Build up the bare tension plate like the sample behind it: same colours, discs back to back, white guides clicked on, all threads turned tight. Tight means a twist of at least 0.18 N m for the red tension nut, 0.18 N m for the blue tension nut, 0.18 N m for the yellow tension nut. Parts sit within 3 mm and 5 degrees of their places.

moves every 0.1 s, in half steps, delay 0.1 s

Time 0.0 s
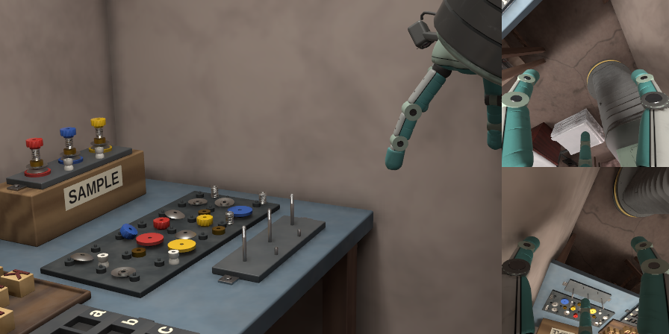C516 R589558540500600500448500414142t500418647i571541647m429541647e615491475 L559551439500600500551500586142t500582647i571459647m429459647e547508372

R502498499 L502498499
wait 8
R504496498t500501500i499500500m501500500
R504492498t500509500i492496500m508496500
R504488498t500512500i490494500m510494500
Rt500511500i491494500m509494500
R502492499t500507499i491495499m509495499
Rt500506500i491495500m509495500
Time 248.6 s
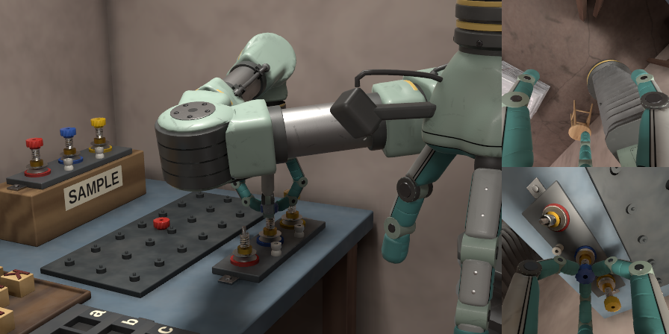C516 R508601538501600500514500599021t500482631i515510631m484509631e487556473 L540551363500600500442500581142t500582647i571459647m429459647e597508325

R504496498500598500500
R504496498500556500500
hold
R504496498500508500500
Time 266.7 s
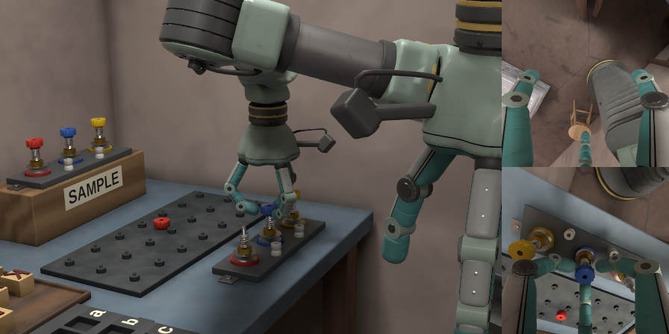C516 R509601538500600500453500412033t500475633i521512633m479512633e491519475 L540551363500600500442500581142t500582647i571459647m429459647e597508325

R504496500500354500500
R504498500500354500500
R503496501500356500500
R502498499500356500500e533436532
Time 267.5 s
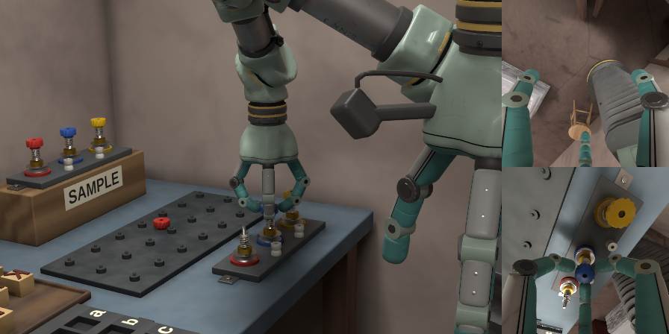C516 R509601538500600499593499464033t500475633i521512633m479512633e502494487 L540551363500600500442500581142t500582647i571459647m429459647e597508325

R502498499500356500500
R502498499500356500500
R503496501500362500500
R502496499500400500500
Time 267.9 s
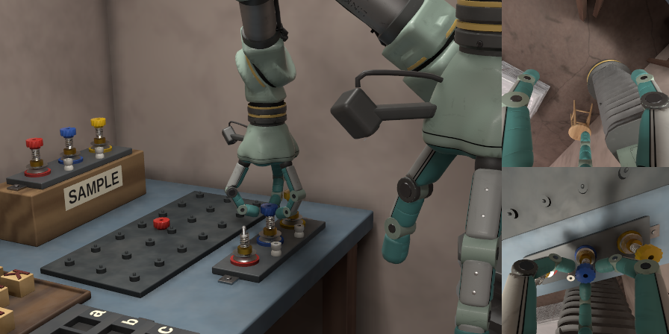C516 R509601538501600500595499532033t500475633i521512633m479512633e508487494 L540551363500600500442500581142t500582647i571459647m429459647e597508325

R503496501500442500500
hold
R502498499
hold
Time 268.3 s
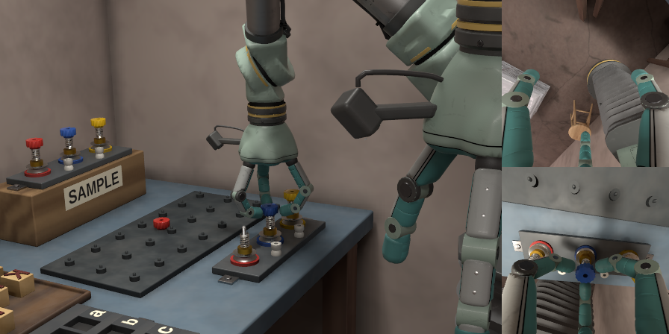C516 R509601538501600500578499562033t500475633i521512633m479512633e513483499 L540551363500600500442500581142t500582647i571459647m429459647e597508325

hold
R503496501501504502500t500505500i496498500m504498500
R503496501501514502500i496497500m505497500
R504496498500550500500t500505500i495497500
R504498498500588500500t500504500i495497500m505497500
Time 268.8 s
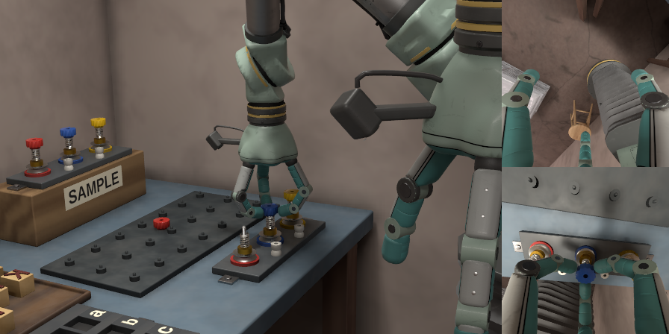C516 R509601538501600500579500561027t500479633i519511633m481511633e513483499 L540551363500600500442500581142t500582647i571459647m429459647e597508325

R502498499500616500500t500501498i495498497m504498497
R503498501500628500500t500507494i487494490m512493491
R503498501500634500500t500513490i480490483m518489484
R502496499501636502500t500515490i479489483m520488484
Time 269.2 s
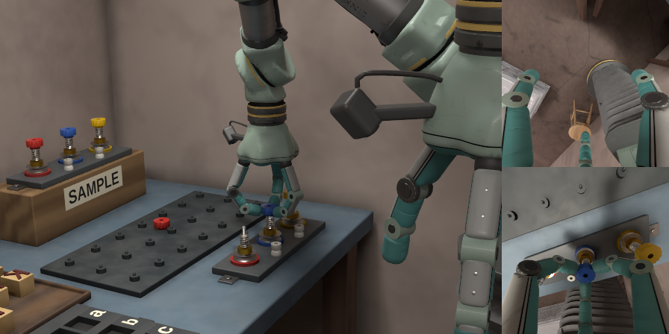C516 R509601538501600499600499503022t500481632i517509632m484509632e505491490 L540551363500600500442500581142t500582647i571459647m429459647e597508325

R502496499501636502500t500514491m519489485
R502494499501636502500i480490485
R503494501500636500500
R504494500500636500500t500512492i482491487m517490487
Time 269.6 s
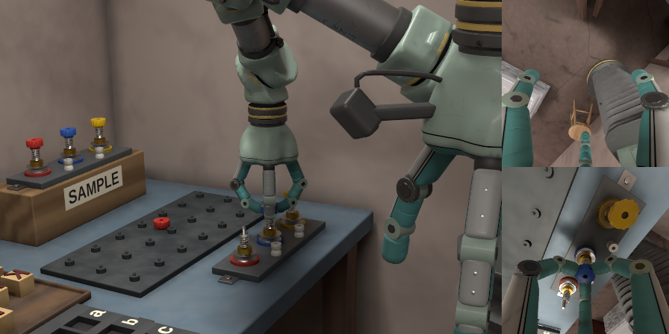C516 R508601538500600499575500434021t500481631i517509631m485509631e498501483 L540551363500600500442500581142t500582647i571459647m429459647e597508325

R504494500500636500500t500509495i486493491m513492491e470562462
R504496500500636500500t500510494i485492490m514492490
R504496500500636500500
R504496500500636500500
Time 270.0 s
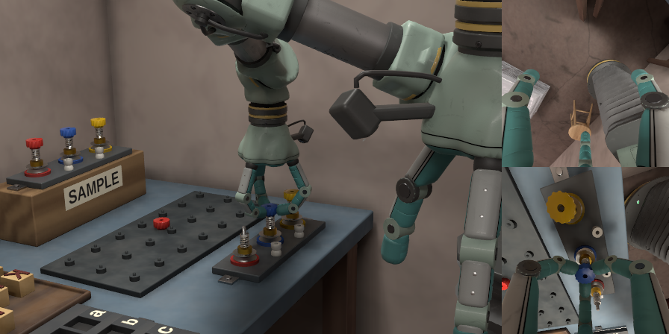C516 R508601538499600500510500400021t500481632i517509632m484509632e493511478 L540551363500600500442500581142t500582647i571459647m429459647e597508325

R504496500500636500500t500512493i483491488m516491488e479562470
R504496500500636500500t500513492i481490486m518489486
R504496498500636500500t500514491i480490485m519489485
R504496498500630500500
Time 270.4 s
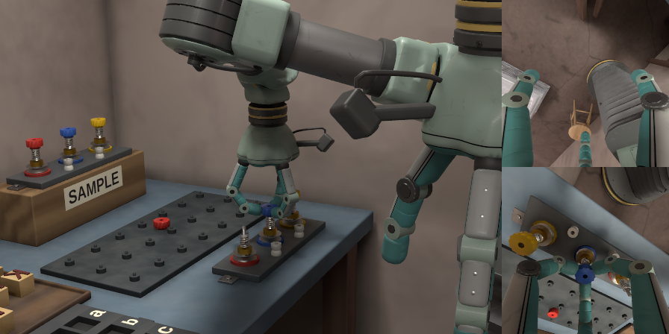C516 R508601538499600500447500415021t500481632i516509631m484509632e491519475 L540551363500600500442500581142t500582647i571459647m429459647e597508325

R504496498500596500500
hold
hold
hold
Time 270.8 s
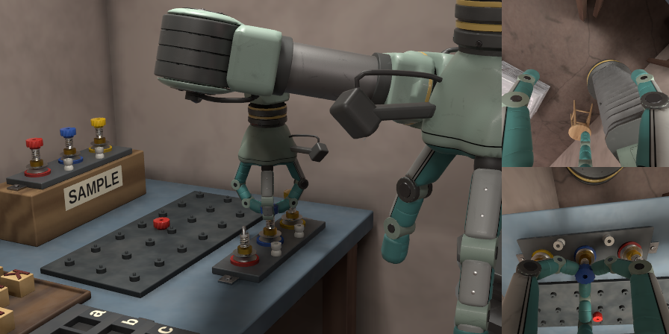C516 R508601538500600501409500459021t500481631i516509631m484508632e489528473 L540551363500600500442500581142t500582647i571459647m429459647e597508325

hold
hold
R504496498500546500500
R504496498500592500500
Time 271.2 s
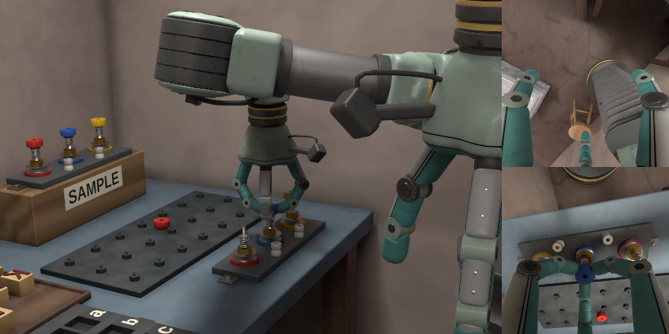C516 R508601538500600501408500461021t500481631i516509631m484508632e489528472 L540551363500600500442500581142t500582647i571459647m429459647e597508325

R504496498500628500500e493560490
R504496498500642500500
R504494498500648500500
R504496498500642500500
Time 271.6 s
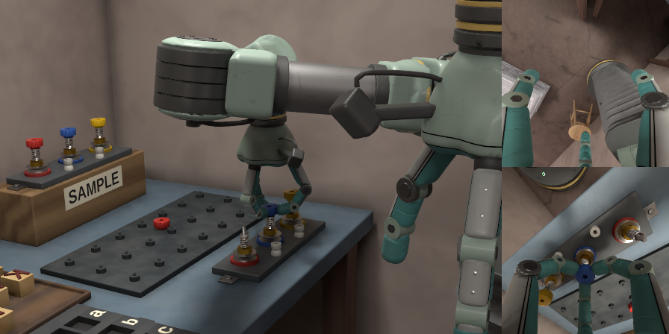C516 R508601538500600501404500527021t500481631i516509631m484508632e487538471 L540551363500600500442500581142t500582647i571459647m429459647e597508325

R504496498500604500500
R504496498501560502500
hold
hold
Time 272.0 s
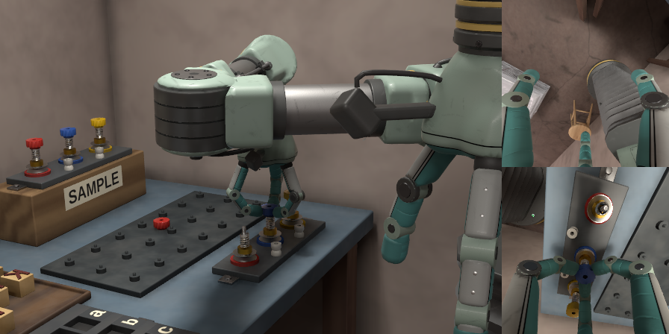C516 R508601538501600501432500573021t500481631i516509631m484508632e487545472 L540551363500600500442500581142t500582647i571459647m429459647e597508325

hold
Ri481488485
R504494498500506500500
R504494498500544500500
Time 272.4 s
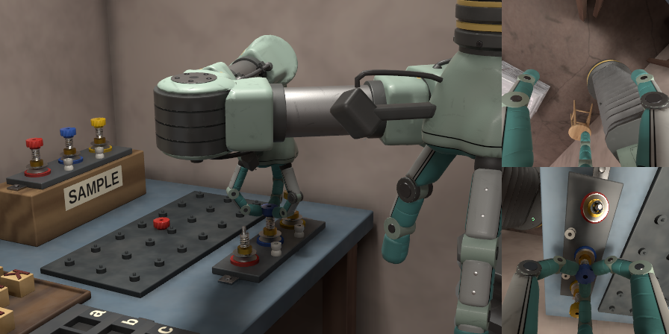C516 R508601538500600501433500575021t500481631i516509631m484509632e487546472 L540551363500600500442500581142t500582647i571459647m429459647e597508325

R504496498500588500500
R504496498500624500500
R504496498500642500500e504564507
R504496498500648500500
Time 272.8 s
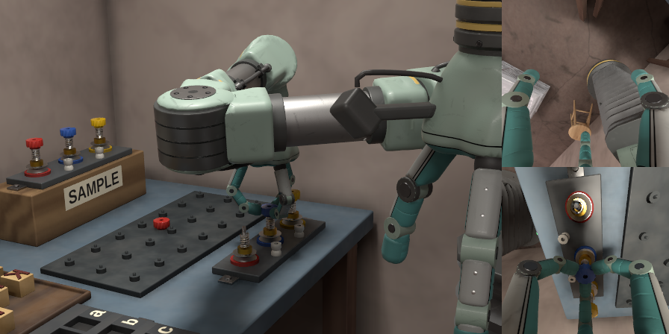C516 R509601538501600501465500594021t500481631i516509631m484509632e487551472 L540551363500600500442500581142t500582647i571459647m429459647e597508325

R504496498500642500500
R504496498501604502500
R504494498501560502500
hold
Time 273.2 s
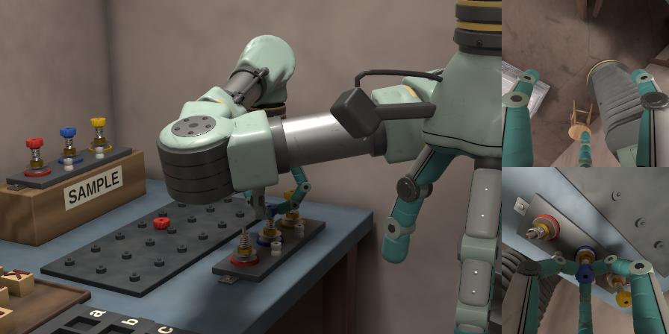C516 R509601538501600500538500592021t500481631i516508632m485509632e488560474 L540551363500600500442500581142t500582647i571459647m429459647e597508325

hold
hold
hold
R502496499500534500500
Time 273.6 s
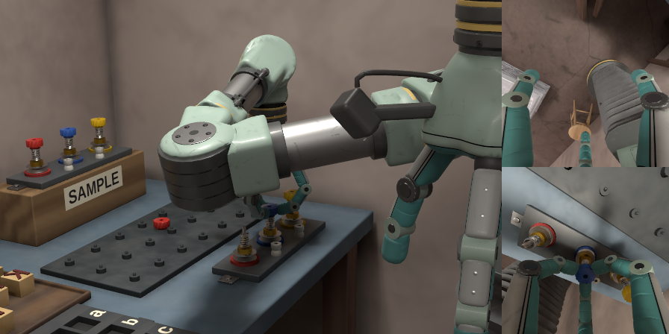C516 R509601538500600500549500587021t500481631i517508632m485509632e488562475 L540551363500600500442500581142t500582647i571459647m429459647e597508325

R502496499500566500500
R502496499500594500500
R502496499500600500500
R502496499500576500500
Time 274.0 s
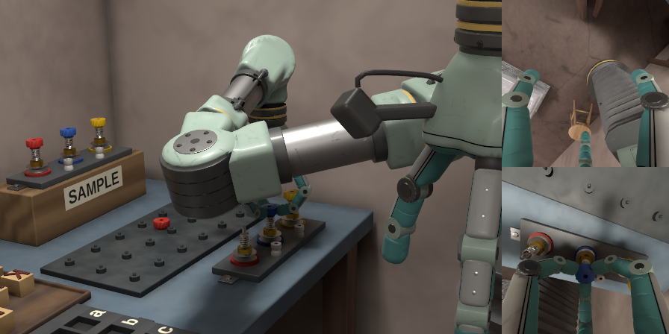C516 R509601538501600500575500566021t500481631i517508632m485509632e489566476 L540551363500600500442500581142t500582647i571459647m429459647e597508325

hold
hold
hold
hold
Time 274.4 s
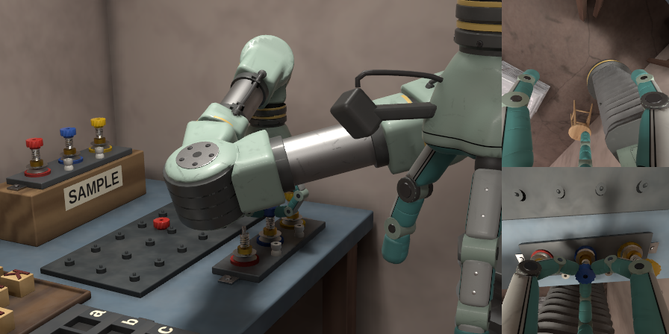C516 R509601538501600500590500545021t500481631i517508632m485509632e489568477 L540551363500600500442500581142t500582647i571459647m429459647e597508325

hold
R502494499500496500500t500510494i484492489m514490489
R502494499500486500500t500504498i494497497m505496497
R502496499500452500500t500499500i501500500m500501500e496478488
R504496498500416500500t500498500i502500500m499501500
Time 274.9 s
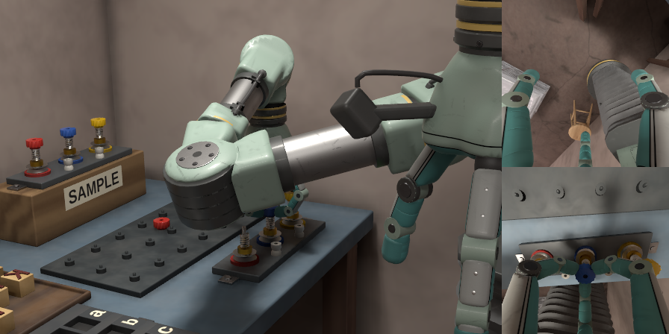C516 R509601538501600500588500548022t500481632i517509632m484509632e489567476 L540551363500600500442500581142t500582647i571459647m429459647e597508325

R504496498500388500500t500497499i502500499m498502499
R502496499500374500500t500496499i503501499m498502499
R502496499500368500500
R503496501500368500500t500499500m499501500
